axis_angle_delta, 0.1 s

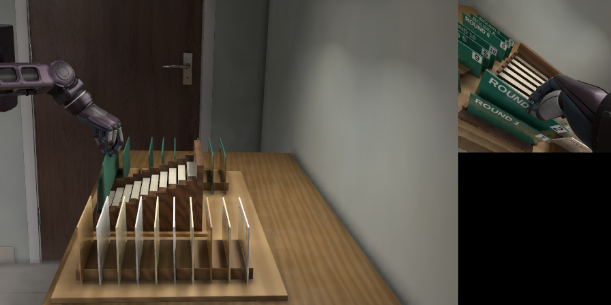R 415 -300 176, 6 9 -99, 100 -7 5, 0, tips 13 33 104, 20 44 105, 6 45 105, -9 36 47, -19 35 43. Base. Camera 567 -1555 521, 10 96 -26, 100 -9 4

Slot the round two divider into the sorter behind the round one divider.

position: 0.4 -0.3 -0.1; rotation: 0.06 -0.01 1.00 4.2; thumb: 0.2 1.1 -0.4; index: -0.2 -0.6 -0.3; middle: -0.1 -0.5 -0.2; ring: 0.0 0.0 0.0; little: 0.0 0.0 0.0
base: 0.0 0.0 0.0
